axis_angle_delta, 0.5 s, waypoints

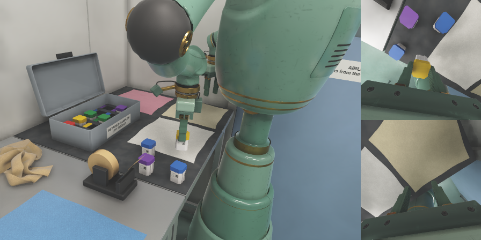R 263 -69 130, 0 0 -100, 0 -100 0, 49. L 88 270 111, 0 -1 -100, 68 -73 0, 35. Base. Camera -351 743 455, 63 -66 -42, -69 -72 9

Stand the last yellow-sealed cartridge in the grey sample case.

right position: 0.1 0.0 0.0; rotation: 0.97 0.20 0.13 0.1
left position: 17.3 6.5 3.2; rotation: 0.02 -0.01 -1.00 16.0; gripper: 2.9
base: 0.0 0.0 0.0
